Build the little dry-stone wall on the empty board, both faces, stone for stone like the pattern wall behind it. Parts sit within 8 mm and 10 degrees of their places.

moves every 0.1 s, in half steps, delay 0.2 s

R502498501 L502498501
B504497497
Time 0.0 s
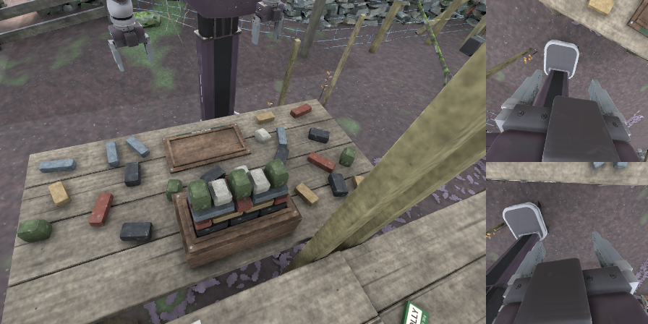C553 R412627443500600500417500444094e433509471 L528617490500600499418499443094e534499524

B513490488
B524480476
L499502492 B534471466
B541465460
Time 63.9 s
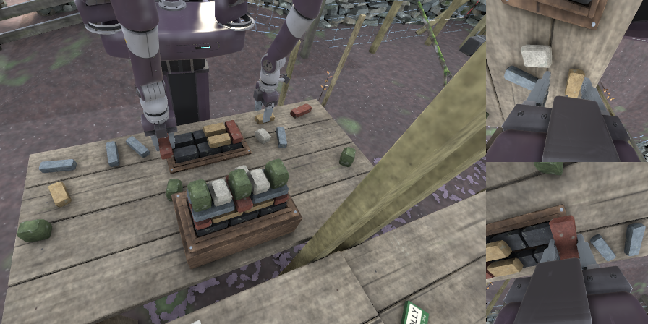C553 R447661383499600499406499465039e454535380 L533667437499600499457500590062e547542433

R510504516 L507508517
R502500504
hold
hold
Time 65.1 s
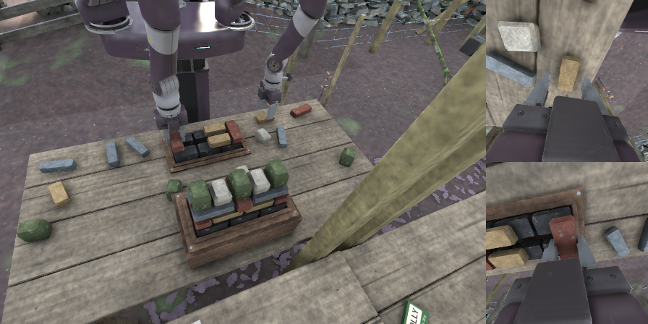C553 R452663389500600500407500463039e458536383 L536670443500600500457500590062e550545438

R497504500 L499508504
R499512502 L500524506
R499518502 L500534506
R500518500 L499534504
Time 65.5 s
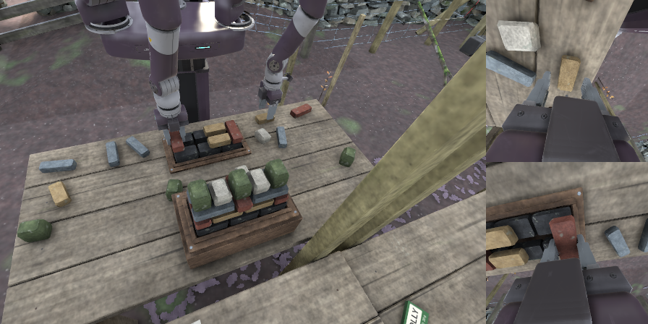C553 R452664389500600500407500463039e459538383 L536671443500600500457500590062e550547438

R500516500 L499526502
R497514503 L499518502
R496508502 L499510502
R497502500 L499504502
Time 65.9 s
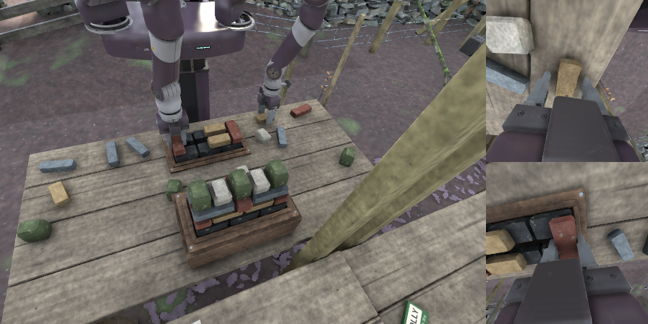C553 R452668389500600500407500463039e460542382 L537678444499600500457500590062e551554439

hold
hold
R499502502500500500510 L497498500500500500468
R499502502500500500505
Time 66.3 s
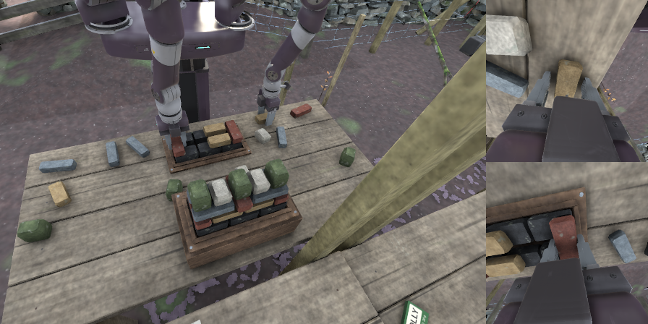C553 R452669389500600500407500463039e459543382 L537680444500600500457500590062e552555439

hold
hold
R496488502 L499488502
R496470502 L497472500
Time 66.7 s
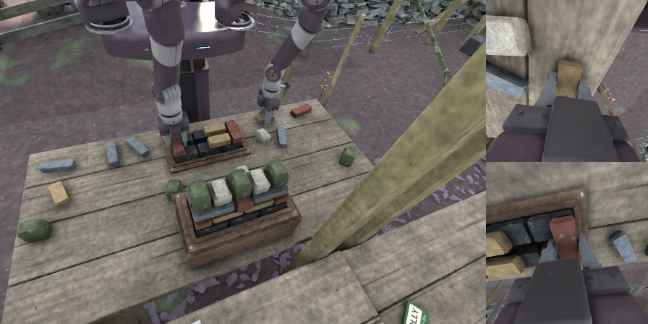C553 R452669389500600500407500463044e460543382 L537680444500600500457500590039e552555438

R488456495 L494452498
R471450485500496500500 L489432491
R447460469500494500518 L477426477500502500500
R425480455500492500500 L463430460
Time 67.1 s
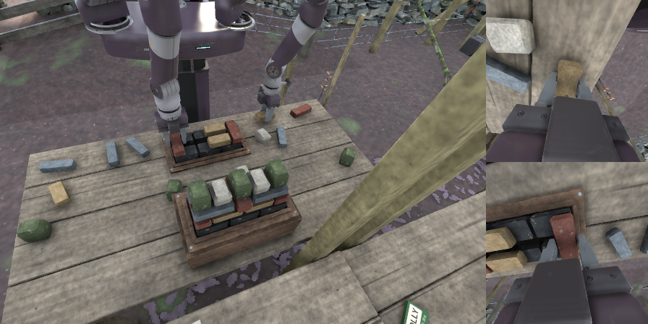C553 R450662388500600500407500462044e455534381 L536672443500600500457500590039e549545437

R412496449500490500500 L451442444500502500500
R409504446499490502500 L442462433500502500500
R410508445499490502500 L435480429
R409510446499490502500 L432490429499502502500
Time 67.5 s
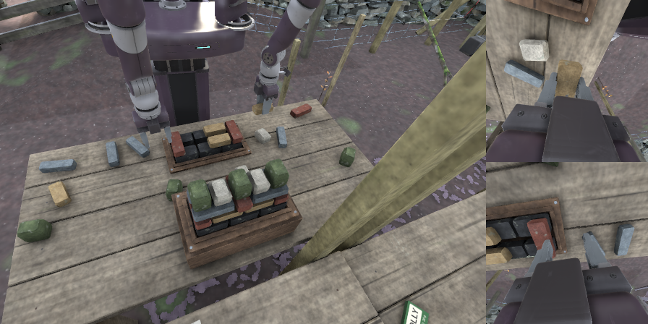C553 R434658378501600501410501456062e435532369 L528659433501600500458500591039e535533422

R409510446499490502500 L428494431499502502500
R410510448499490502500 L422498437499502502500
R410510448499490502500 L419498444499502502500
R412510446499490502500 L415498452499502502500
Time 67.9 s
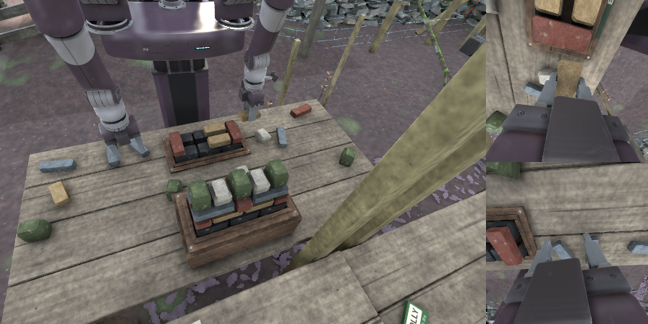C553 R415661366501600500414501449062e413534362 L513657417501600501459500591039e512531407

R412510446499490502500 L410496460
R413512447499490502500 L406498470500502503500
R413514445499490502500 L404500476
R413514445499490502500 L404502479499502502500
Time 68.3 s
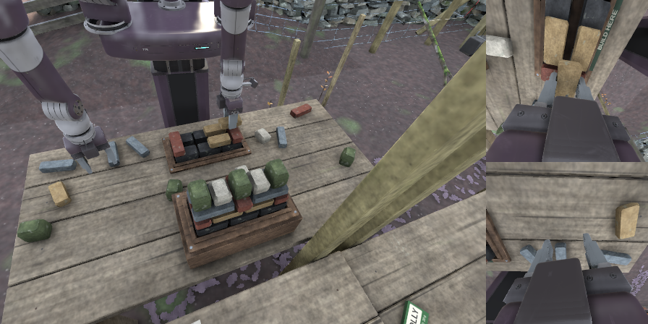C553 R395663355500600500418501443062e394537361 L493656407501600500460500592039e489530404

R417514446500490500500 L410506482499502502500
R426516454500492500500 L421510487e432512504
R444516464499494502500 L438510488500502503500e446514495
R462514474497496503500 L457512491e460514494
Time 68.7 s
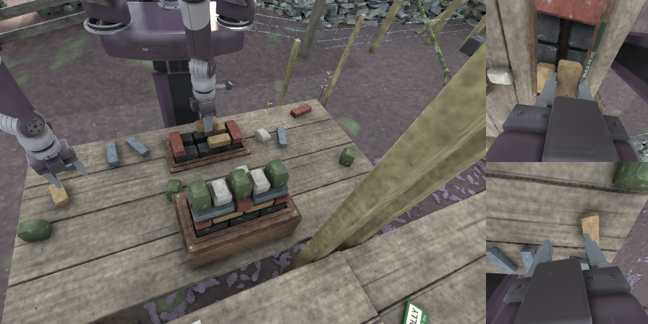C553 R376667344501600501422501437062e381543361 L472657402501600500461500592039e471531406

R478508486 L474510496e476512494
R493502496499498502500
hold
hold
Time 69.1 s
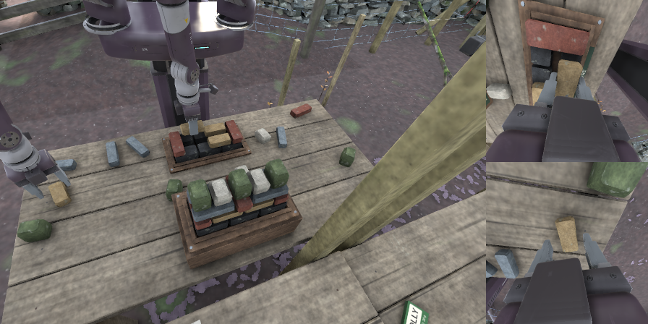C553 R368669339500600500424500435062e378547361 L464660401500600500462500593039e466533405

hold
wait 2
R502496501
L503498503
hold
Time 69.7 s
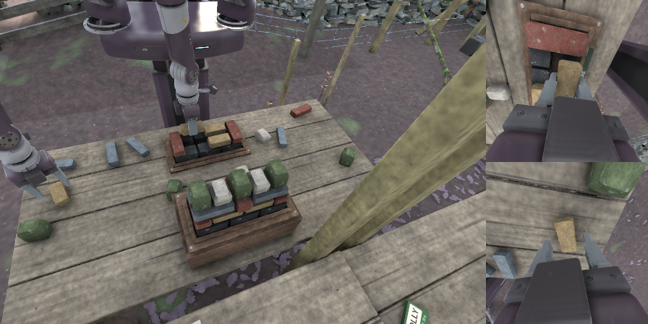C553 R368670339500600500424500435062e378547361 L464660401500600500462500593039e466533405

hold
hold
R503516505 L500512503
R503534505 L500526503
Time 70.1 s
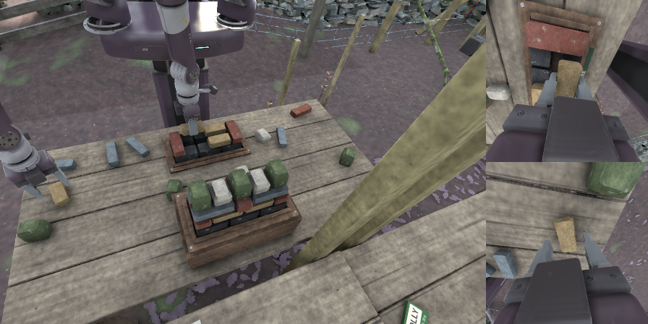C553 R369669339500600500424500435062e378546361 L464660401500600500462500593039e466533405

R502536504 L500530503
R500530503 L503526503
R502524504 L503520503
R502516504 L500514503
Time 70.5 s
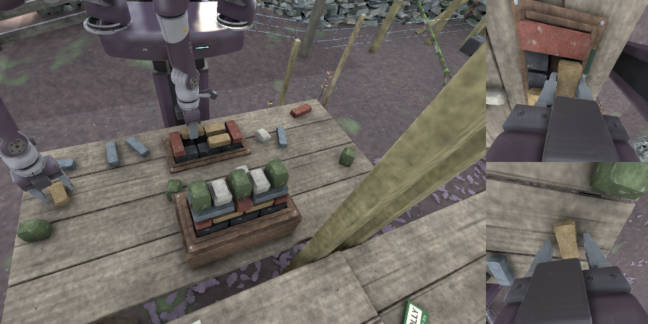C553 R369677339500600500424500435062e378554360 L464666401500600500462500593039e465540403

hold
hold
R502498501500500500468 L503500503500500500510
L503500503500502500506
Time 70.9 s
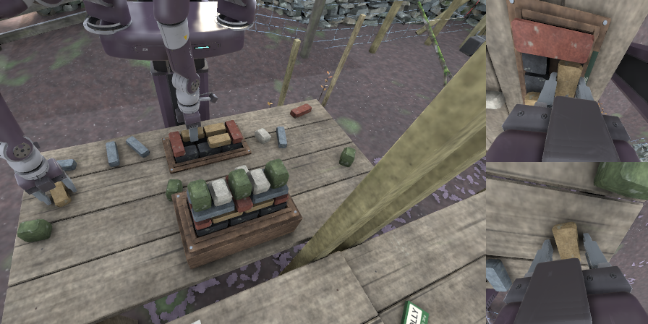C553 R369679339500600500424500435062e378556360 L464668401500600500462500593039e464542402

hold
hold
R502494501 L502494501
R503478503500498500500 L502478501
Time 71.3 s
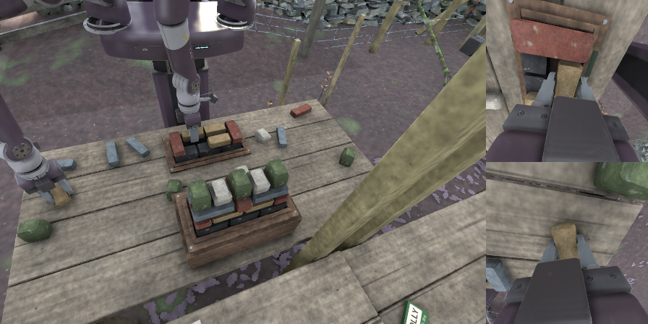C553 R369679339500600500424500435039e378556360 L464669401500600500463500593045e465542402

R508458507500494500500 L505462504
R525444514500486500500 L525452511500498500500
R545438524500478500500 L551452521500496500516
R569444534500472500500 L579468532500496500500
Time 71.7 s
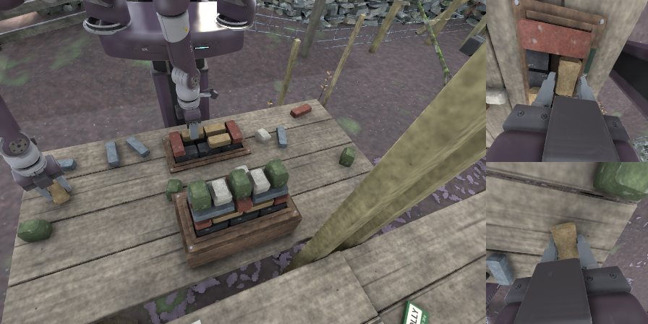C553 R371672340500600500428500431039e379548361 L466661402500600500462500593045e467535404

R586458544500468500500 L598488541500494500500
R594472548500468500500 L605500542500494500500
R595482549501468498500 L606504540500494497500
R597486551503466500500 L606506543500494497500
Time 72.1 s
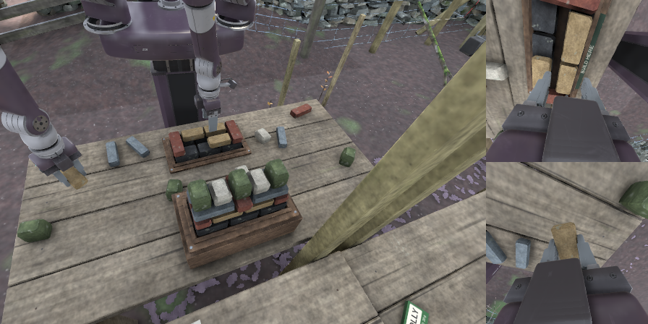C553 R388663349500600499445499416039e392537361 L486658409499600500459499591061e484531402

R597488551502466501500 L605508544500494497500
R598488552500468500500 L604508549500494497500
R598488552501468498500 L604508549498494499500
R597490551501468498500 L602510550498494499500
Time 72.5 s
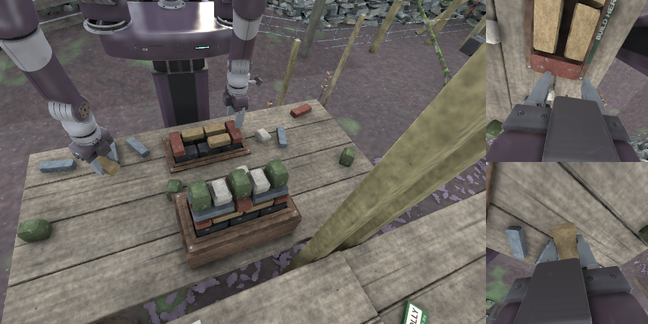C553 R409661359499600500467500405039e410534362 L508659418499600500455500589061e513534403

R597490551500466500500 L601510552501494498500
R597490551500466497500 L600510553503494497500
R595490549500468497500 L599510558501494496500
R595490549501468498500 L596510561500494497500
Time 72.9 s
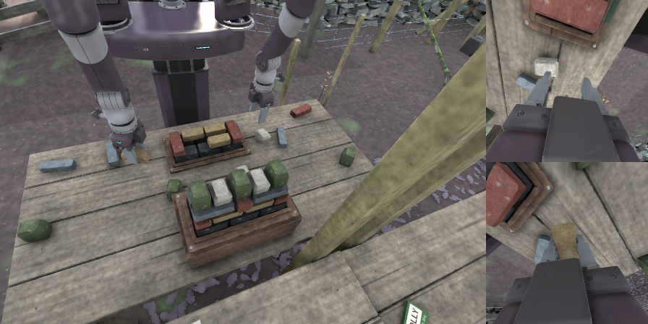C553 R431659369499600500492500400039e432532368 L531662429499600500451500587061e541536421

R595492549501466498500 L595508562501494498500
R595496549501466498500 L595510562501494498500
R594498548501468498500 L593510561
R585502543501472498500 L592512562501496498500
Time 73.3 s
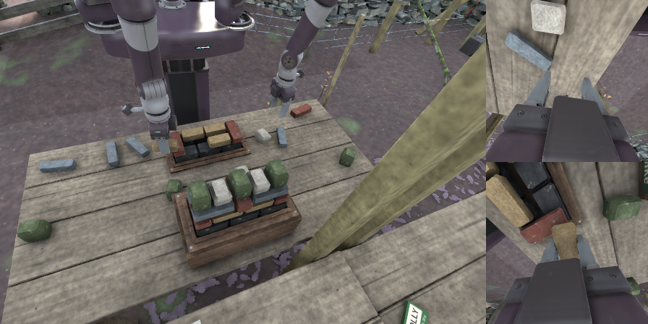C553 R452658380499600500517500401039e452531381 L552664442499600499448500585061e556537442

R572506537500474497500 L590514561501494498500e538518563
R553510528500480497500e526506522 L581516556501494498500e529522552
R535510518500488500500 L570518548500494497500
R516506509500494500500 L552514535500496497500
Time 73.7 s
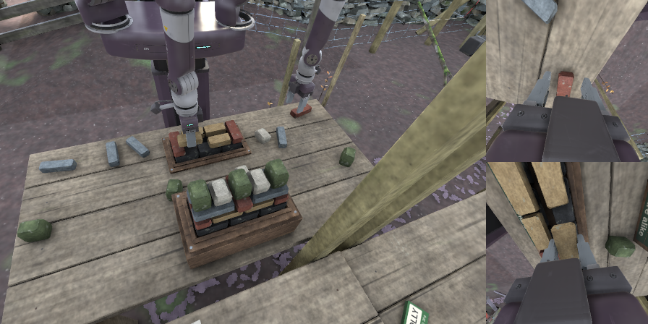C553 R468659388500600500535500406039e463532391 L571667456499600500445499583061e563541455

R503500503e506502502 L535510523e500520518
L515506513
hold
hold
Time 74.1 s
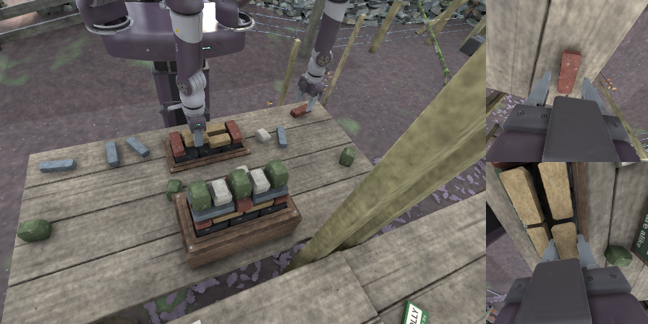C553 R470660388500600500537500407039e465533393 L580670461500600500443500582061e564544460

hold
hold
hold
R496498502
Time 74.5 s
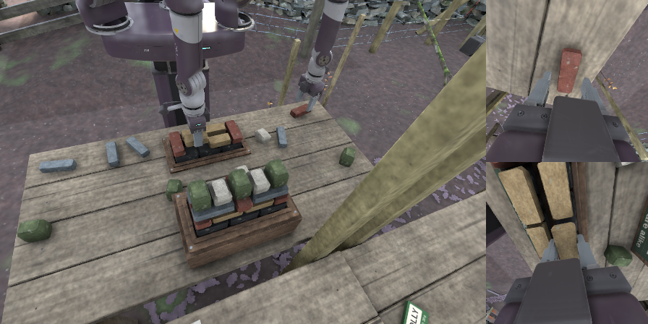C553 R470660388500600500537500407039e465533393 L580670461500600500443500582061e564544460

hold
R497498500
hold
L497498500
R497500500 L497500500
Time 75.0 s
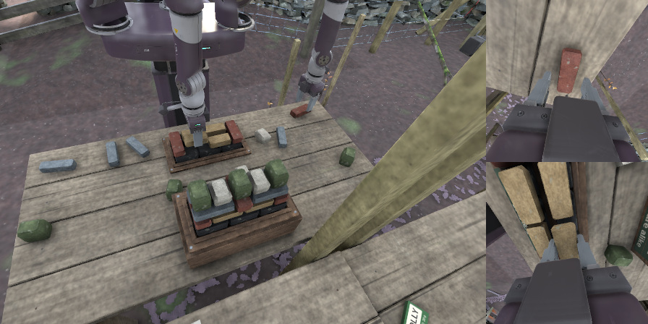C553 R470660388500600500537500407039e465534393 L580670461500600500443500582061e564544460

R497512500 L494514500500498500500
R497526503 L493530502
R499528502 L495534503
R499524502 L499530502
